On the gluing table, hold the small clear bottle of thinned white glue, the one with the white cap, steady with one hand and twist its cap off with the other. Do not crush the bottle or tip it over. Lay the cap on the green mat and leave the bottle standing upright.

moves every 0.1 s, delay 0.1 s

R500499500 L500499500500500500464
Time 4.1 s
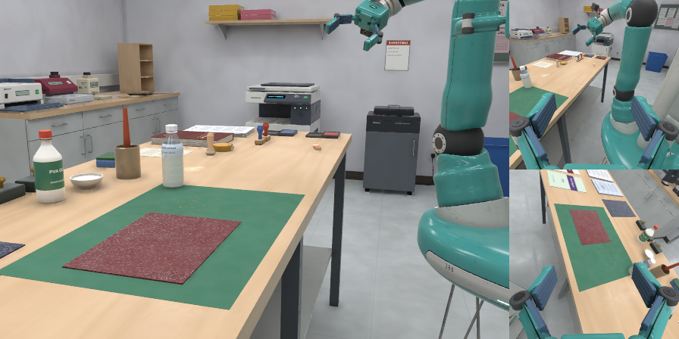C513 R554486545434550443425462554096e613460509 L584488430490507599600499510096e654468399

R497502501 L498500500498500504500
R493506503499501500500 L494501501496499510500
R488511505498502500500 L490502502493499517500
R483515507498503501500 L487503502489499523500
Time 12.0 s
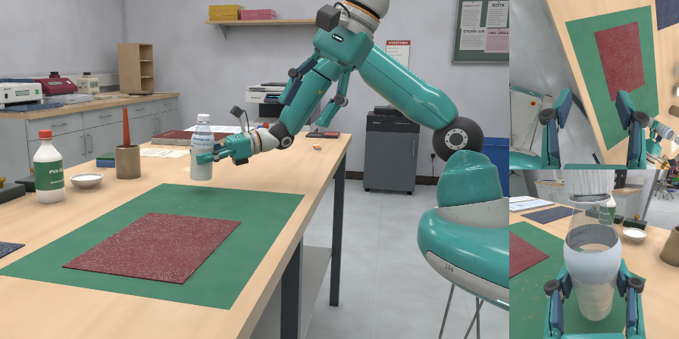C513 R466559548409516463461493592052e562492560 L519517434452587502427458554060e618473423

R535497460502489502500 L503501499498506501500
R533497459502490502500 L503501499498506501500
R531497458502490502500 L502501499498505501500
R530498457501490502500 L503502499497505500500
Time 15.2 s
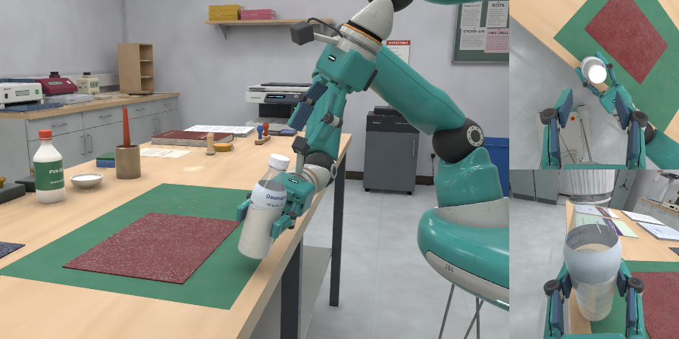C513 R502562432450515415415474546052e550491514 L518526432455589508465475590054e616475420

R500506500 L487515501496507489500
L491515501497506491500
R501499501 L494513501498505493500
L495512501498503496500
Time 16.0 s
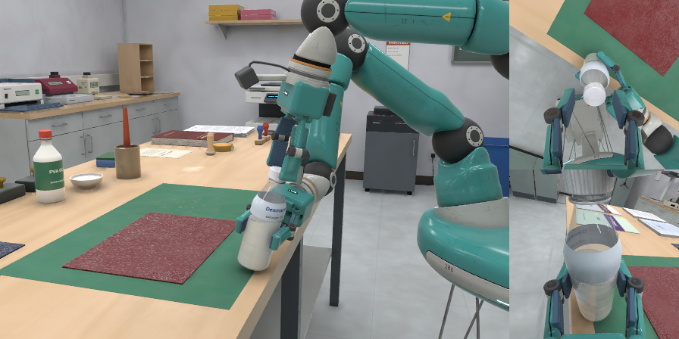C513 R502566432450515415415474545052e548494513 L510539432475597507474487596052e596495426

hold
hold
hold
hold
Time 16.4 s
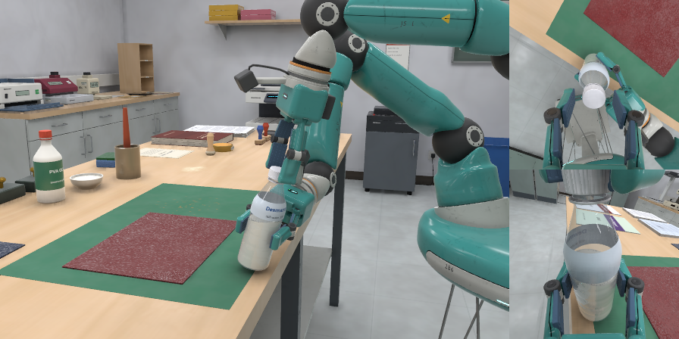C513 R502566432450515415415474545052e548494513 L510540432475597507474487595052e596494426

L500499500500500500466
hold
hold
hold
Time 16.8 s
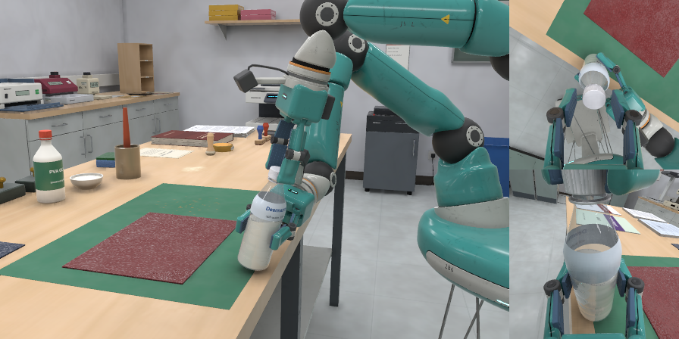C513 R502566432450515415415474545052e548494513 L510540432475597507474486595043e595495426

hold
hold
hold
L501498501500498500500
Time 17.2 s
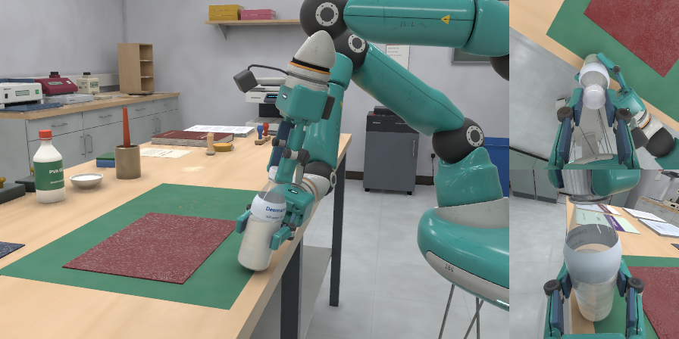C513 R502566432450515415415474545052e548494513 L510540432475597507474486595029e595495426

L501498501501496500500
R501498501500501500500 L501498501503491500500
L501498500504485499500
R501498500 L501498499504482499500
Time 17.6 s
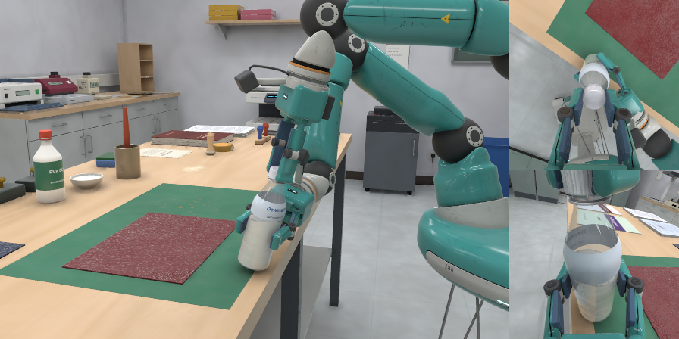C513 R502566432450516415414474545052e548494513 L510540433475597507468485593029e596494426

R500499500500501500508 L500498500504481499500
R500498501500501500507 L500498501505481499500
L501498501505481499500
L501498500505480499500
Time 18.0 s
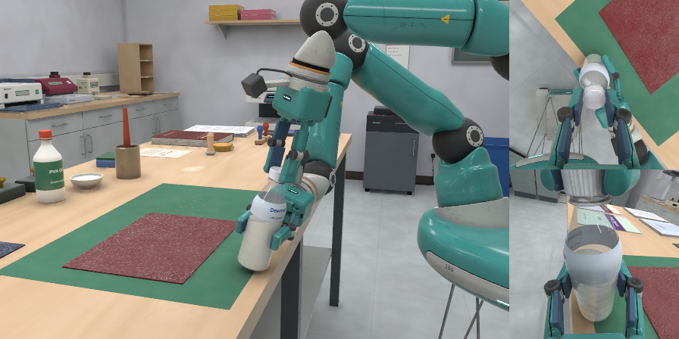C513 R502566432451516415414474545052e548494513 L510540432475597507444480580029e596495426

L501498500505480499500
R501498500499502500500 L501498500505480499500
L501498500504482499500
L501498500502489499500
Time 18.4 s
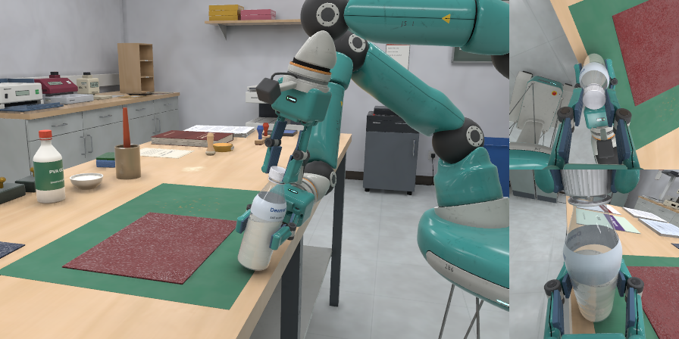C513 R502566432450516415415474546051e548494513 L510540432475597507423476559029e596494426

hold
L500498500
hold
hold
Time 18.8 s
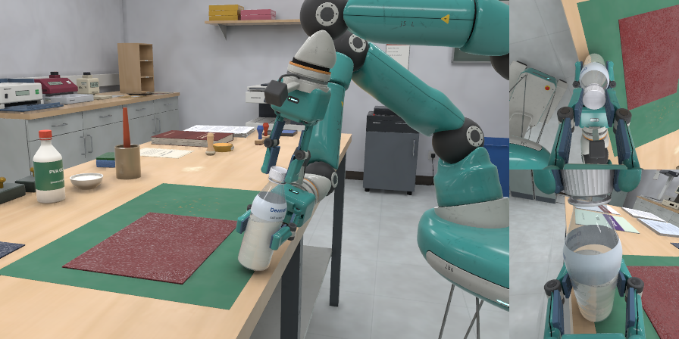C513 R502566432449515415415475547051e548494513 L510540432475597507417475551029e595495426

L501498500504485499500
L501498500508469498500
L501498500510459498500
L501498500511454497500
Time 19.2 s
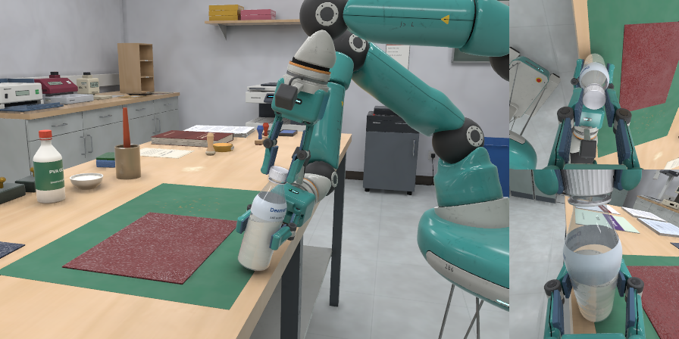C513 R502566432449516415415474546051e548494513 L510540432475597507408474529029e595495426

L501498500512452496500
L501498500512451496500
L501498500512451497500
L501498500512451497500
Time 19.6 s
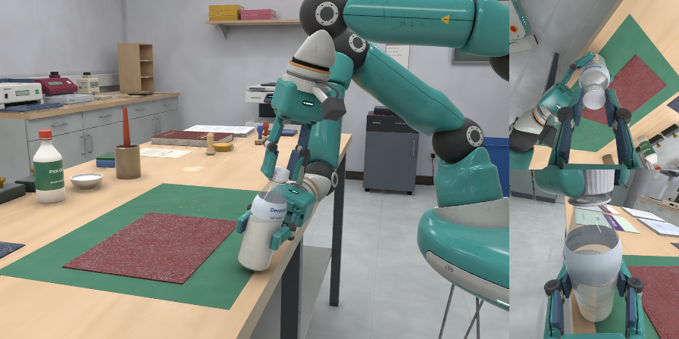C513 R502566432449516415415474546051e548494513 L510540432475597507412481456029e595495426

L501498500512450496500
L501498500512450496500
L501498500512451496500
L501498500512451496500
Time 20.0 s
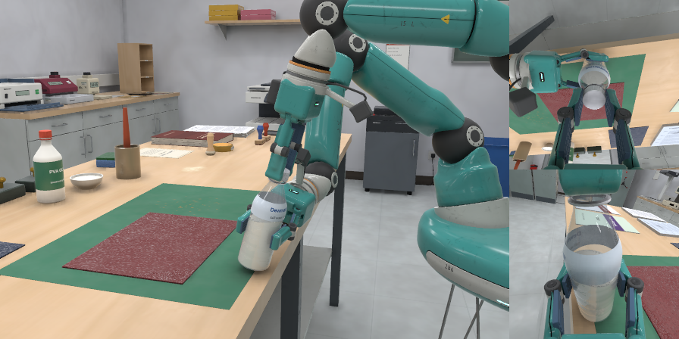C513 R502566432449515415415475546051e548494513 L510540432475597507466498406029e595495426

L501498500512451496500
L502498501512451496500
L502498501512451496500
L502498501512451496500
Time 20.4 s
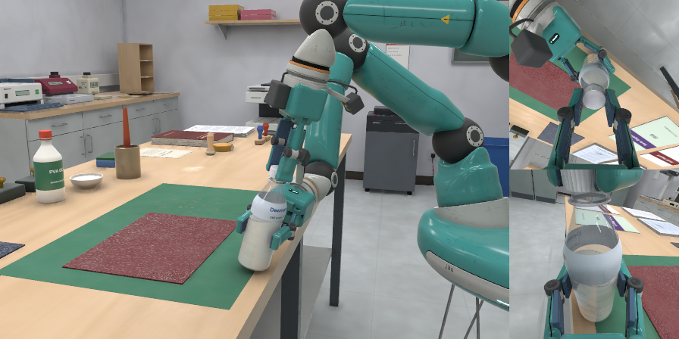C513 R502566432449515415415475546051e548494513 L510540432475597507531515406029e595495426

L501498500512451496500
L501498500512451496500
L501498501513451496500
L501498501513451496500
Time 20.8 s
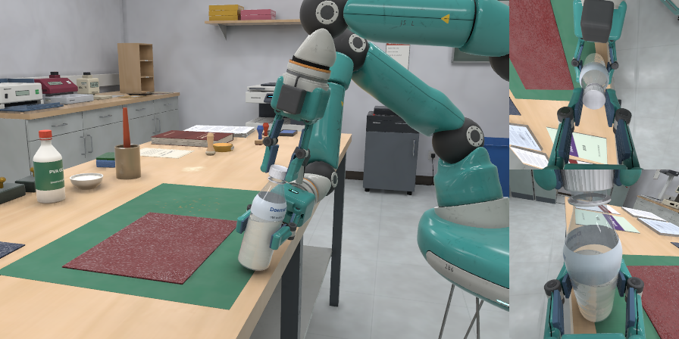C513 R502566432449516415415475547051e548494513 L510539432475597507590526465029e595495426

L501498501512451496500
L501498501513451496500
L501498501513450496500
L501498501512452496500
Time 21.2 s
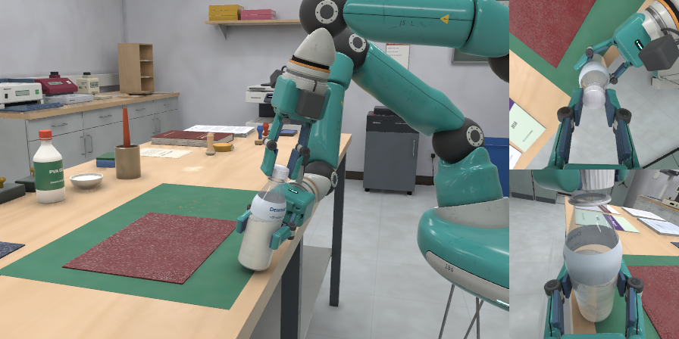C513 R502566432449515415415475547051e548494513 L510539432475597507589520541029e595495426

L501499501510459497500
L501498501508467498500
L502496500506476499500
L502495500504484500500
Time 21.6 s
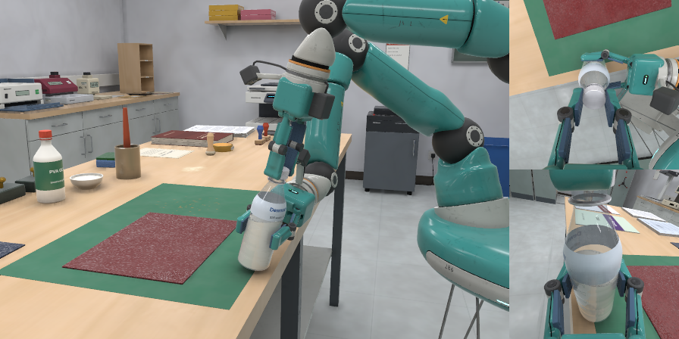C513 R502566432449515415415475547051e548494513 L510539432476597507548506588029e595496426

L501496500502492500500
L501497500
hold
R500498501500499500500
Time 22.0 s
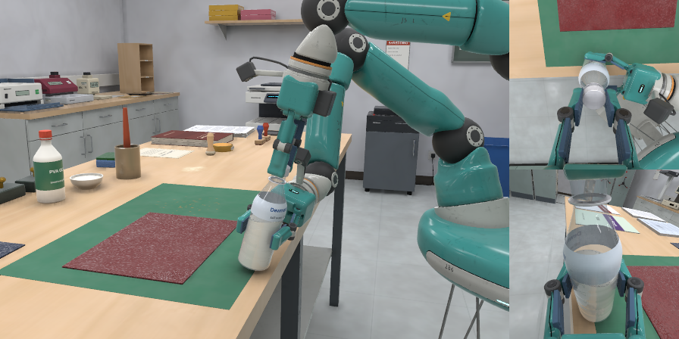C513 R502566432449515415415475546051e548494513 L510538432475597507534502594029e596495426

hold
hold
L501495500
L502492500
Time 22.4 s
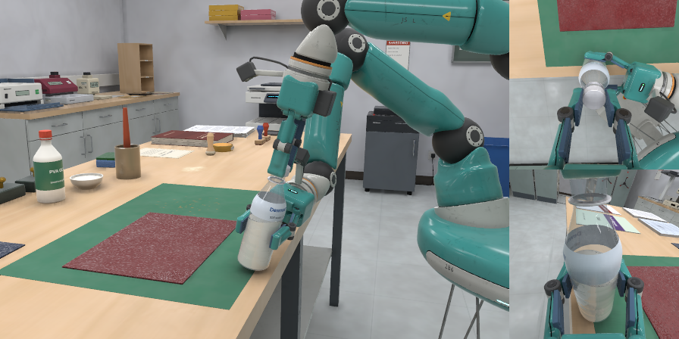C513 R502566432450516415415475546051e548494513 L510538432475597507534502594029e596495426

L503491500
R501498501 L504489500
R502496505 L508486500
R504495510 L512485501
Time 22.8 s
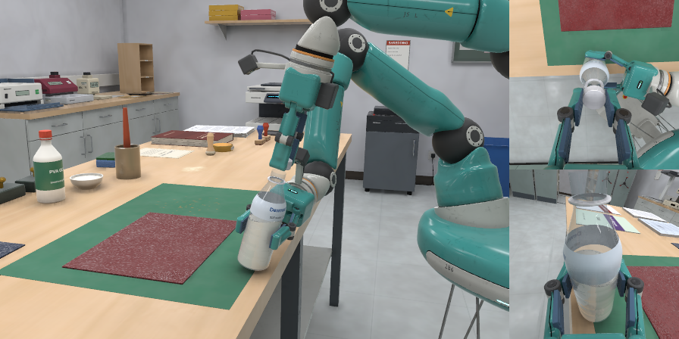C513 R502566432450516415415475546051e548494513 L511536432475597507534502594029e596494426

R505494518499504500500 L509490501501500501500
R505494525499507499500 L503496502
R503495533499509498500 L496503502501500502500
R503495540498510498500 L492508503501500502500
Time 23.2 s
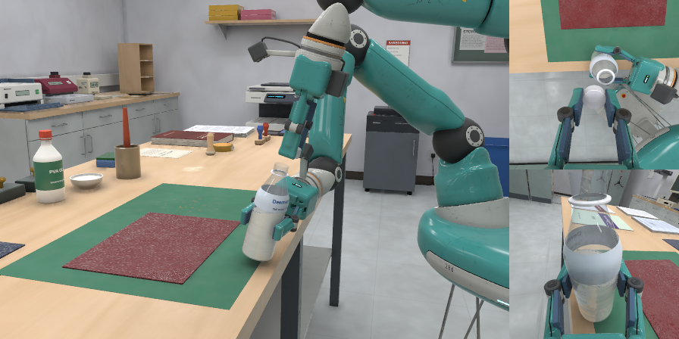C513 R504564440445515418417476551051e550491517 L514531432474596508534502594029e600490425

R502495546498509499500 L490512503502500502500
R500495549498509499500 L488514503501500503500
R497496550498509498500 L487516503501500502500
R495496550498509498500 L488517503501500502500
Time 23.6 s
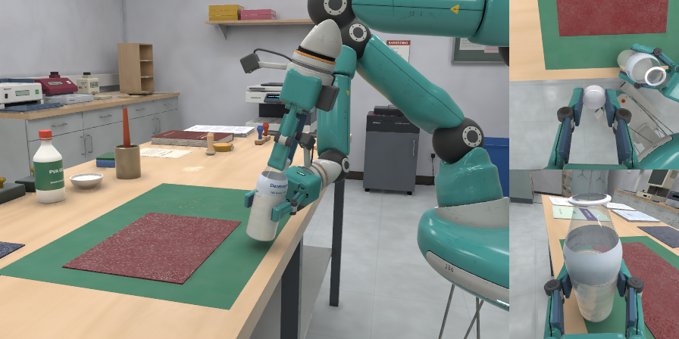C513 R504563459434515426425479563051e553488528 L510537433471595509534501594029e598492425

R492496550498509499500 L488517503501500502500
R490497550498508499500 L489517503501500502500
R488497550499508498500 L489518502
R486496549499508498500 L489518502501500502500
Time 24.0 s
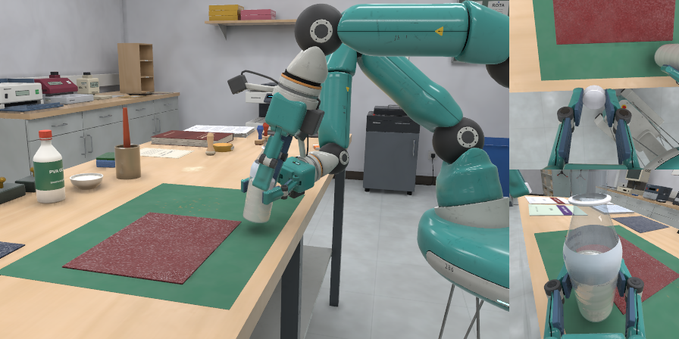C513 R501562481426514435433483572051e557486541 L504545435469594511534500594029e594497426

R484496547498508499500 L490519502
R482497547498508499500 L491519502
R479498547499508498500 L491519502500500501500
R478497546499509498500 L492519502501500502500
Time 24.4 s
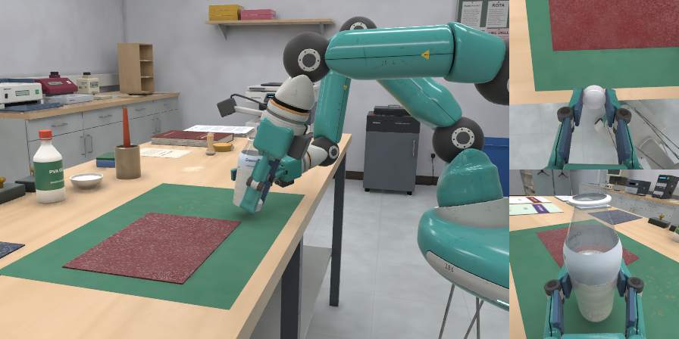C513 R494561503419515444442487580051e562485550 L499554435468594512534500594029e590504426

R477497544499509499500 L494519502501500502500
R475497543499508499500 L494520501
R472498542498509498500 L494520501500500501500
R471498541498509498500 L496520501
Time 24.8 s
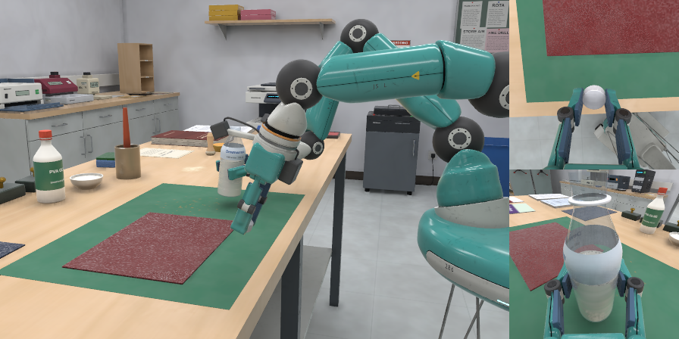C513 R484561520413516453451489586051e564486555 L496562436466593513534500594029e588508426

R470498540498509499500 L498517500
R468498539498510498500 L498515501
R466499537498511498500 L498513501
R465499535498512498500 L500511500
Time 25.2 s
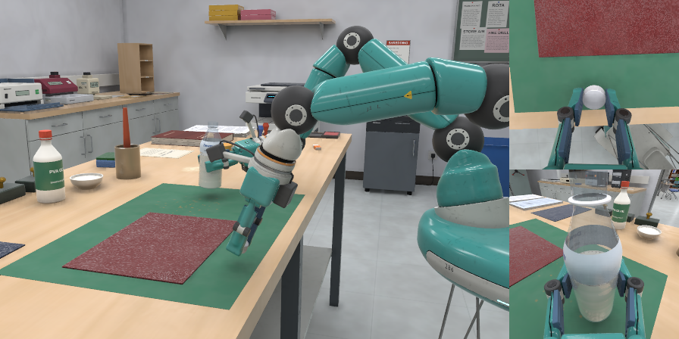C513 R469561541408517466464494593051e562490558 L494572436465593513534500594029e586512426

R464500534498513498500 L501509500
R464502531498513498500 L501506501
R468503525498511498500 L500503500
R473505519499509498500 L500501500
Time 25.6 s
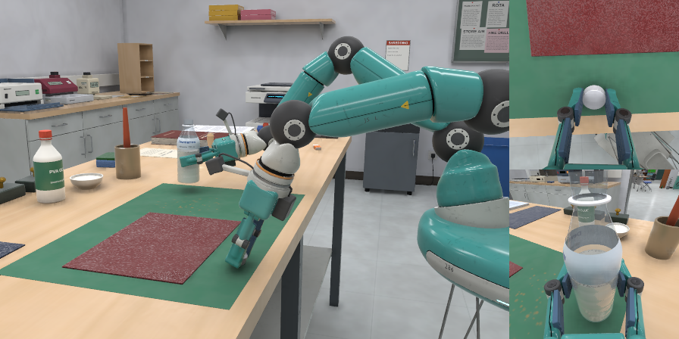C513 R453562556404520482481498598051e556497558 L494577437465593513534500594029e586513426

R480508512
R487510507
R494509503
R499505500
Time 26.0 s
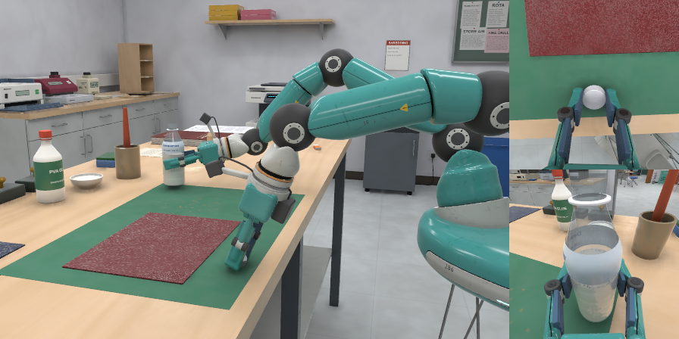C513 R444565562403521490489499599051e551504558 L494578436465593513534500594029e585514426

R501501499
hold
hold
R501500499500500500539 L501499500500500500523
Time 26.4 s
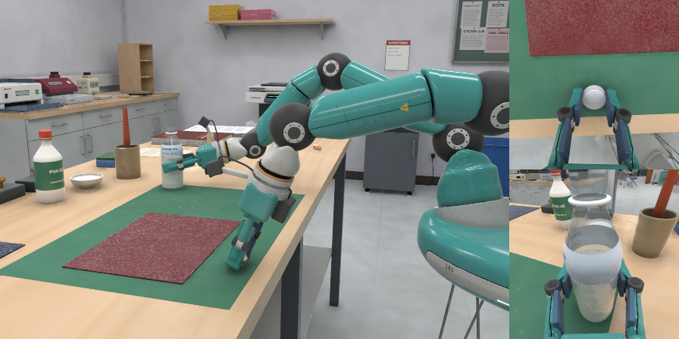C513 R442568562403521490489499599051e550506558 L494578436465593513534500594029e585514426

hold
hold
hold
hold
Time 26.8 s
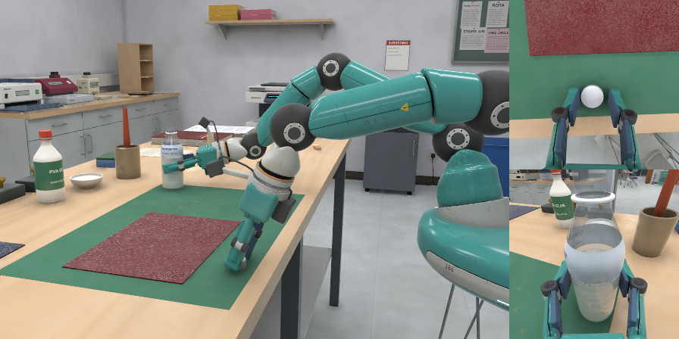C513 R443568562403521490489499599062e550506558 L494578436465593513534500594046e586514426

hold
hold
hold
R505498501 L500494500
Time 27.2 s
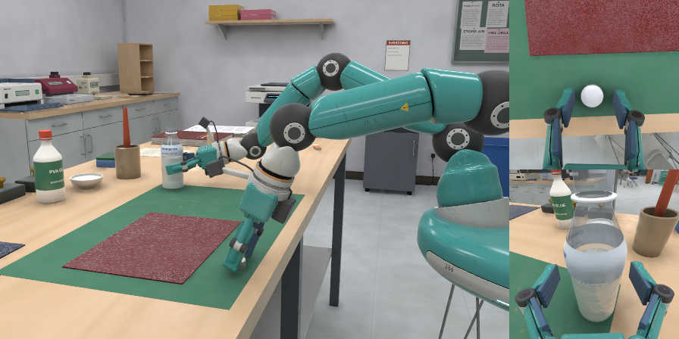C513 R443568562403521490489499599090e550506558 L494578436465593513534500594052e586514426

R513497502 L501486500
R522495504 L504477500500500501500
R529492506 L507470499500500503500
R534489508500500498500 L511465498500500506500
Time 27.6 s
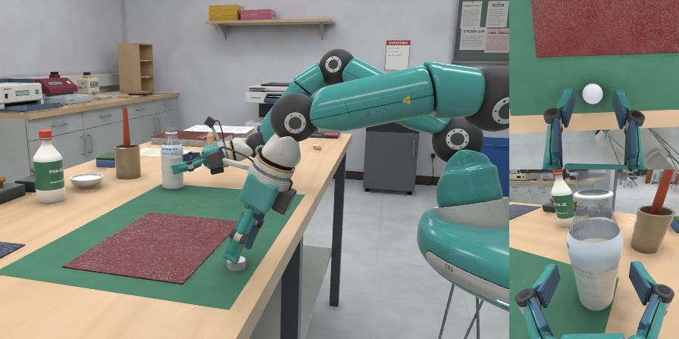C513 R448567563403521490489499599090e553502559 L494572436465593513534500594052e587511426

R537486509500500496500 L516463496500500507500
R538482512500500493500 L521462494500500508500
R536479514500500491500 L524464494500500508500
R533476517500500489500 L525468494500500507500
